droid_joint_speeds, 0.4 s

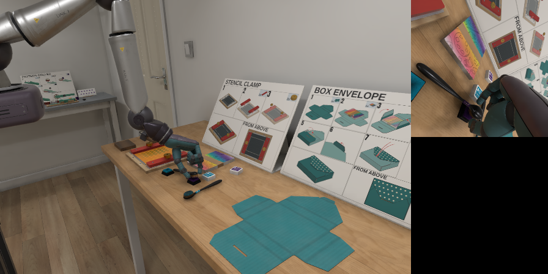R joints 15 69 -5 107 12 -41 -38, 507 -205 34, 0 -48 -87, 100 1 0, 17, tips 15 25 124, 15 69 125, 6 44 74, -10 40 66, -21 39 60. Torso joints 831. Base. Camera 119 -914 419, 50 80 -32, 83 -55 -8

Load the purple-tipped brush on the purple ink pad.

[0.01, 0.00, 0.00, -0.01, -0.01, 0.01, 0.00, 0.83, 0.000, 0.000, 0.000, 0.000, 0.000, 0.000, 0.000, 0.000, 0.000, 0.000, 0.000, 0.000, 0.000, 0.000, 0.000, 0.000, 0.000, 0.000, 0.000]
